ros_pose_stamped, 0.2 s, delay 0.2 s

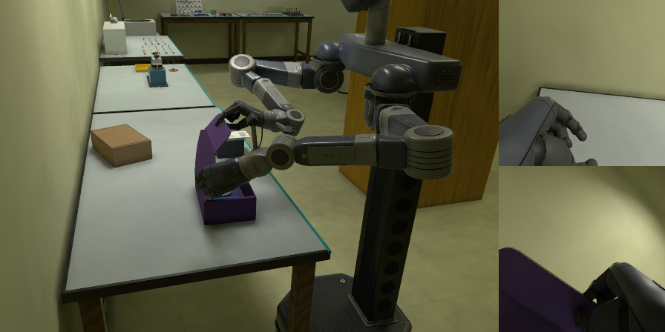R 488 -27 255, 89 2 -45, 45 0 89, 0, tips 15 46 120, 16 57 125, 7 45 63, -10 42 56, -22 42 51. L 555 215 188, 20 -72 -67, -96 -27 0, 14, tips 15 -26 125, 16 -67 125, 6 -44 75, -10 -40 66, -21 -39 59. Base. Camera 670 1187 677, -20 -89 -41, -98 21 2
right_pose: {position: {x: 0.4877, y: -0.0273, z: 0.2548}, orientation: {x: 0.599, y: 0.605, z: 0.378, w: 0.364}}
right_gripper: {position: 0.0000}
right_thumb: {thumb_x: 0.0152, thumb_y: 0.0464, thumb_z: 0.1203}
right_index: {index_x: 0.0164, index_y: 0.0568, index_z: 0.1248}
right_middle: {middle_x: 0.0065, middle_y: 0.0450, middle_z: 0.0628}
right_ring: {ring_x: -0.0103, ring_y: 0.0423, ring_z: 0.0561}
right_little: {little_x: -0.0219, little_y: 0.0419, little_z: 0.0511}
left_pose: {position: {x: 0.5546, y: 0.2154, z: 0.1883}, orientation: {x: 0.727, y: -0.552, z: 0.325, w: 0.246}}
left_gripper: {position: 0.0141}
left_thumb: {thumb_x: 0.0151, thumb_y: -0.0262, thumb_z: 0.1246}
left_index: {index_x: 0.0155, index_y: -0.0668, index_z: 0.1250}
left_middle: {middle_x: 0.0063, middle_y: -0.0437, middle_z: 0.0746}
left_ring: {ring_x: -0.0097, ring_y: -0.0405, ring_z: 0.0663}
left_little: {little_x: -0.0213, little_y: -0.0386, little_z: 0.0592}
base: {forward: 0.0000, left: 0.0000, turn_left: 0.000}

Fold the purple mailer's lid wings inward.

right_pose: {position: {x: 0.4913, y: -0.0276, z: 0.2094}, orientation: {x: 0.556, y: 0.563, z: 0.435, w: 0.430}}
right_thumb: {thumb_x: 0.0187, thumb_y: 0.0659, thumb_z: 0.1097}
right_index: {index_x: 0.0215, index_y: 0.0280, index_z: 0.1094}
right_middle: {middle_x: 0.0065, middle_y: 0.0444, middle_z: 0.0634}
right_ring: {ring_x: -0.0106, ring_y: 0.0425, ring_z: 0.0558}
right_little: {little_x: -0.0216, little_y: 0.0418, little_z: 0.0511}
left_pose: {position: {x: 0.5563, y: 0.2151, z: 0.1874}, orientation: {x: 0.728, y: -0.552, z: 0.325, w: 0.247}}
left_gripper: {position: 0.0137}
left_thumb: {thumb_x: 0.0151, thumb_y: -0.0268, thumb_z: 0.1239}
left_index: {index_x: 0.0153, index_y: -0.0670, index_z: 0.1250}
left_middle: {middle_x: 0.0063, middle_y: -0.0437, middle_z: 0.0747}
left_ring: {ring_x: -0.0097, ring_y: -0.0406, ring_z: 0.0665}
left_little: {little_x: -0.0212, little_y: -0.0386, little_z: 0.0592}
